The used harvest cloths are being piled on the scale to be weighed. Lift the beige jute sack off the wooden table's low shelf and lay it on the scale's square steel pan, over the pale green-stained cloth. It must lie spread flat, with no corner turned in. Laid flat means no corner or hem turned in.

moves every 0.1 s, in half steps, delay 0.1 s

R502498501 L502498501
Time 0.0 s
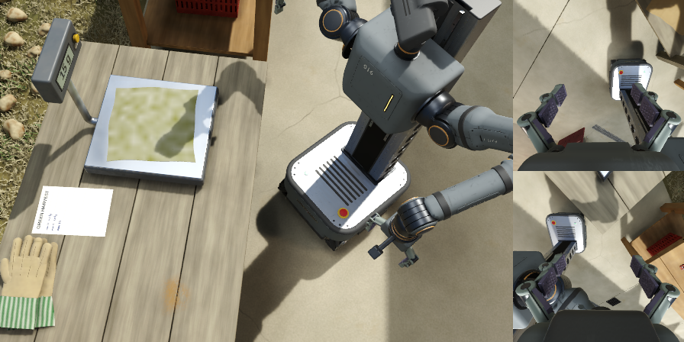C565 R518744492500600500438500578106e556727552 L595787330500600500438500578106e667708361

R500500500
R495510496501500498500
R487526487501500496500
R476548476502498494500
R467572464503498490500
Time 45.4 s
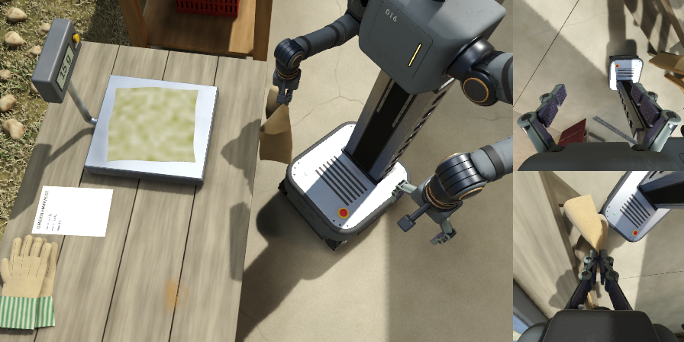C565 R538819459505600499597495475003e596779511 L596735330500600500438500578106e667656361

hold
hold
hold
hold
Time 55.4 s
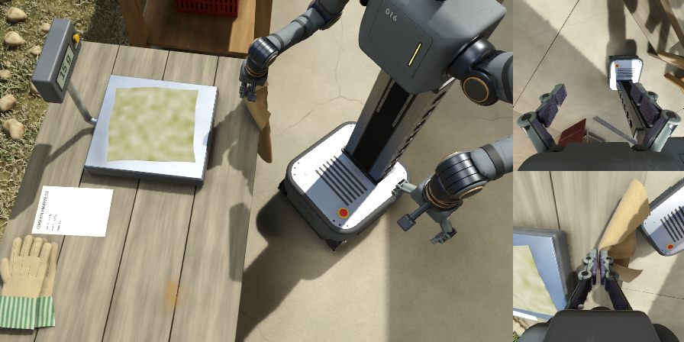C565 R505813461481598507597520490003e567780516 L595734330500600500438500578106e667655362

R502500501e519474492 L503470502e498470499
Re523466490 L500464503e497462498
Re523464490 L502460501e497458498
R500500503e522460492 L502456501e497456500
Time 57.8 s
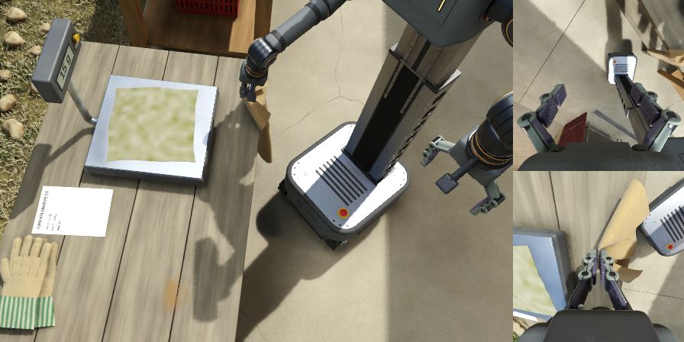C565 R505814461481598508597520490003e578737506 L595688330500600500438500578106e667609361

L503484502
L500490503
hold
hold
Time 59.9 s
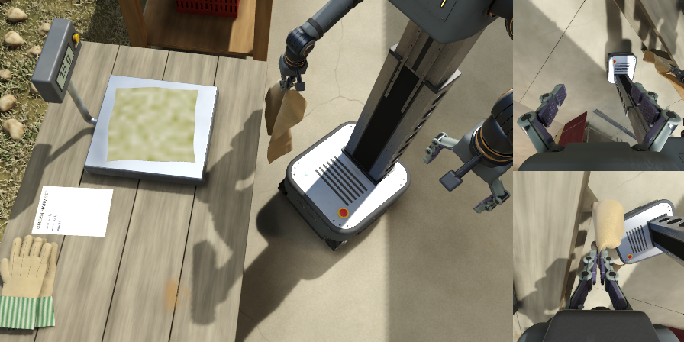C565 R539817472491600503597508521003e601725518 L596685329500600500438500578106e667606362

R514506599500464503500
R509506600502466501500
R504504596500470500500
R499504593500474500500
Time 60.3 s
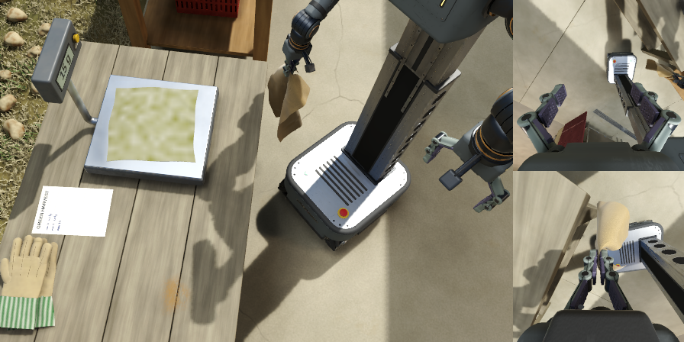C565 R542818489489599501590510541003e598717534 L595685330500600500438500578106e667606362

R494502589500476500500
R492502585500478500500
R489502580501482498500
R488500571501484498500
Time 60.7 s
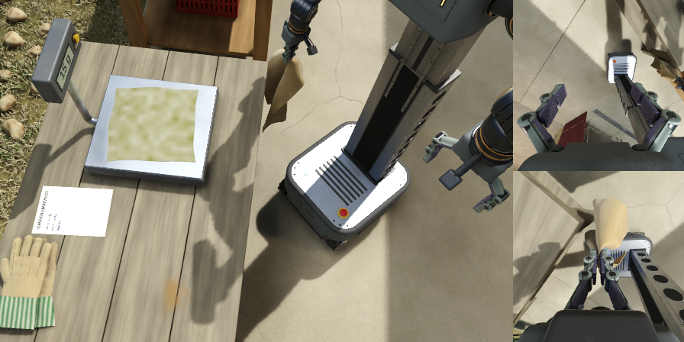C565 R541819503489599499583510554003e590707547 L595685330500600500438500578106e667606362

R488500561503488500500
R491498551502490501500
R495500536
R496498525500496500500
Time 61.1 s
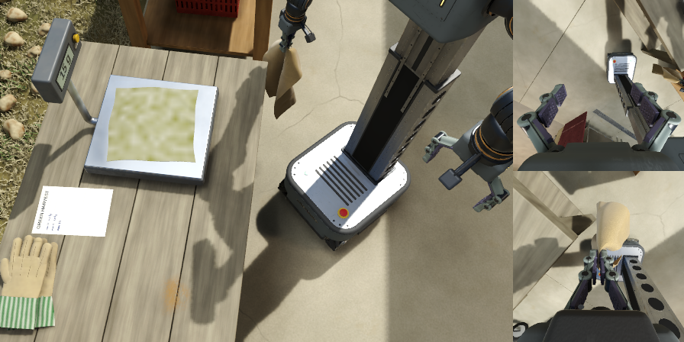C565 R539819513490599499579509560003e582701553 L595685330500600500438500578106e667606362

R499498512
hold
hold
hold
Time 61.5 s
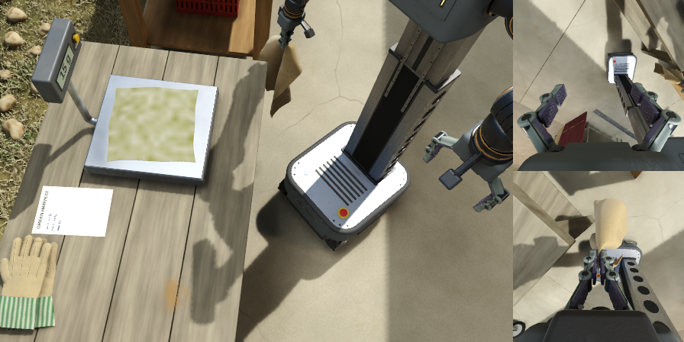C565 R539819517490599499578509562003e580699554 L595685330500600500438500578106e667606362

hold
hold
hold
hold
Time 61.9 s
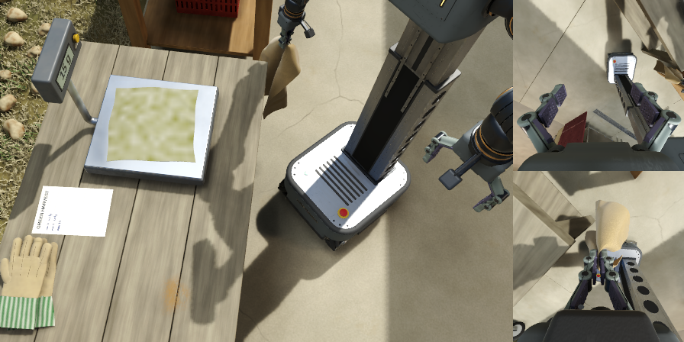C565 R539819517490599499578509562003e580699554 L595685330500600500438500578106e667606362

hold
hold
hold
hold
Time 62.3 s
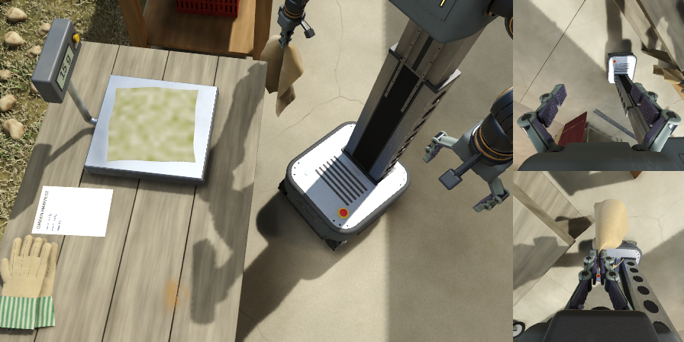C565 R539819517490599499578509562003e580699554 L595685330500600500438500578106e667606362

hold
hold
hold
hold
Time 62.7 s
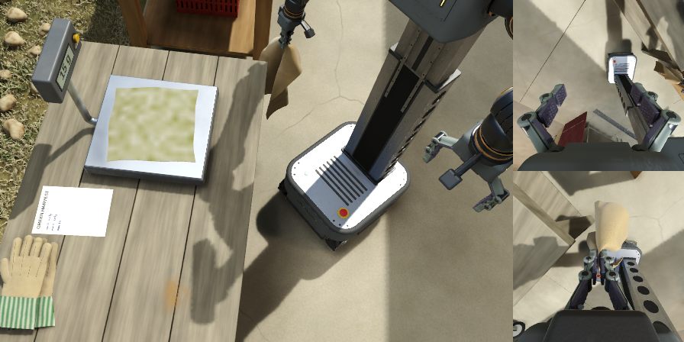C565 R539819517490599499578509562003e580699554 L595685330500600500438500578106e667606362

hold
hold
hold
hold
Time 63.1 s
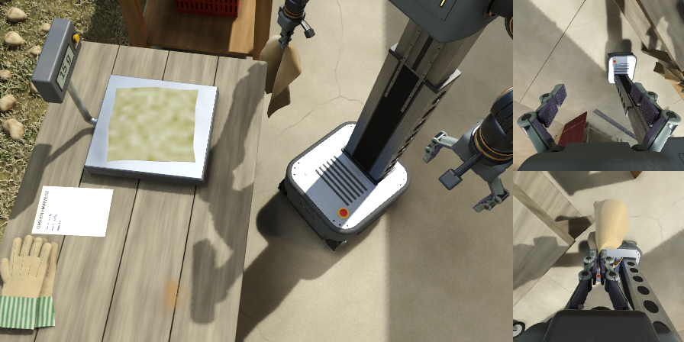C565 R539819517490599499578509562003e580699554 L595685330500600500438500578106e667606362

hold
hold
hold
hold
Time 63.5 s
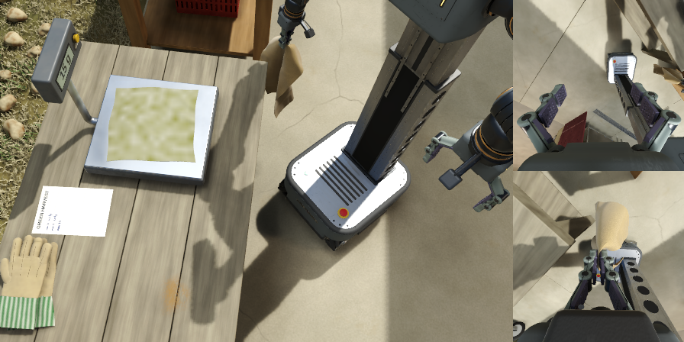C565 R539819517490599499578509562003e580699554 L595685330500600500438500578106e667606362

hold
hold
hold
hold
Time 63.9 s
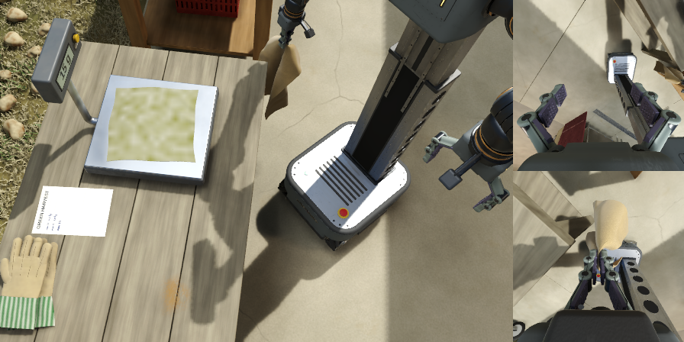C565 R539819517490599499578509562003e580699554 L595685330500600500438500578106e667606362

hold
hold
hold
hold
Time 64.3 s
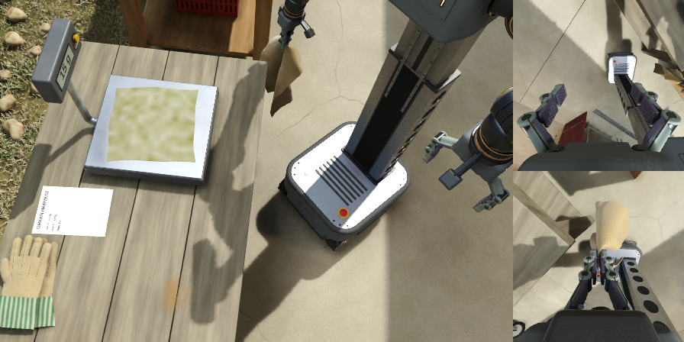C565 R539819517490599499578509562003e580699554 L595685330500600500438500578106e667606362

hold
hold
hold
hold
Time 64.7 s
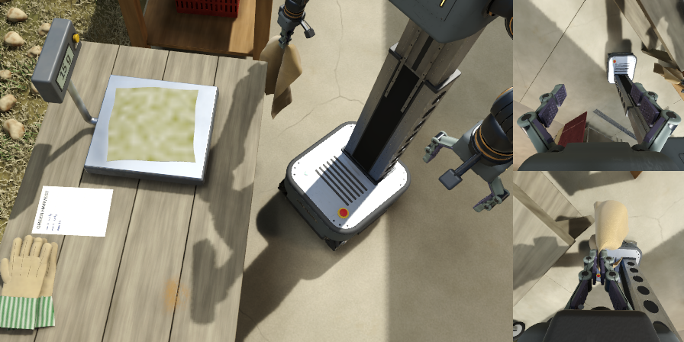C565 R539819517490599499578509562003e580699554 L595685330500600500438500578106e667606362

hold
hold
hold
hold
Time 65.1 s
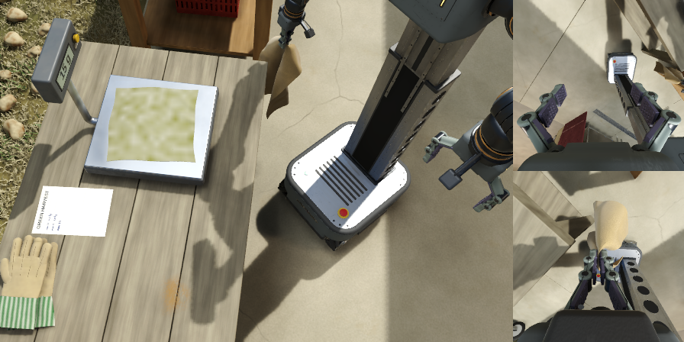C565 R539819517490599499578509562003e580699554 L595685330500600500438500578106e667606362

hold
hold
hold
hold
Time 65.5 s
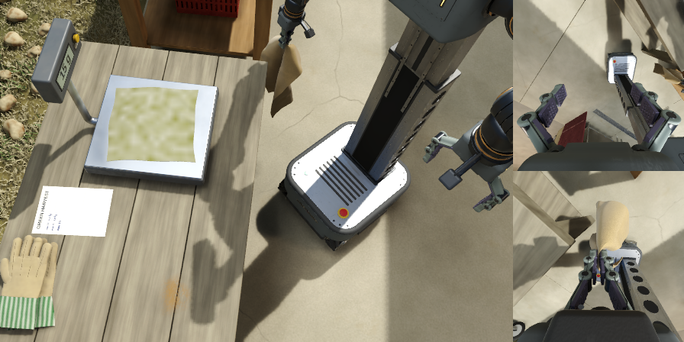C565 R539819517490599499578509562003e580699554 L595685330500600500438500578106e667606362

hold
hold
hold
hold
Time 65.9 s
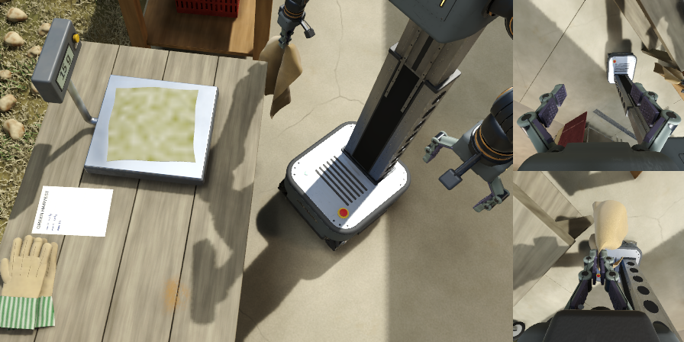C565 R539819517490599499578509562003e580699554 L595685330500600500438500578106e667606362

hold
hold
hold
hold
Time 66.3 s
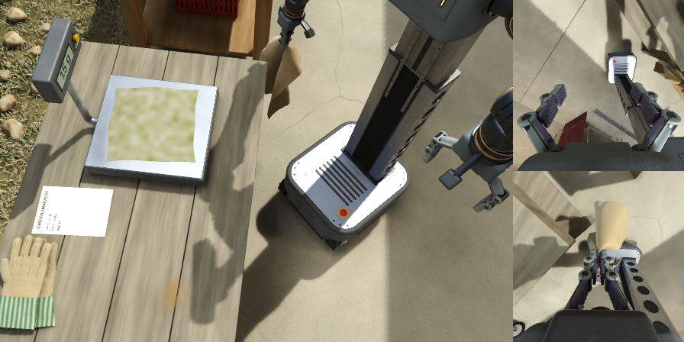C565 R539819517490599499578509562003e580699554 L595685330500600500438500578106e667606362

hold
hold
hold
hold
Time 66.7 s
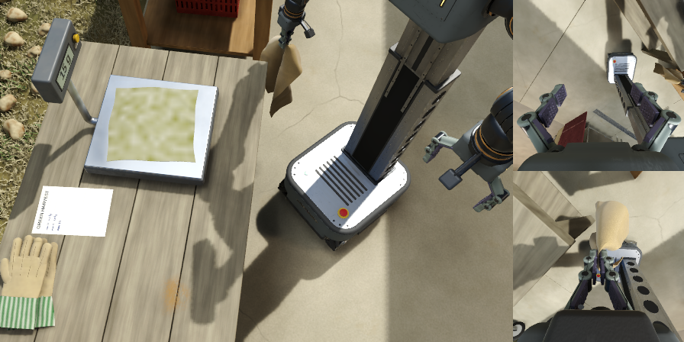C565 R539819517490599499578509562003e580699554 L595685330500600500438500578106e667606362

hold
hold
hold
hold
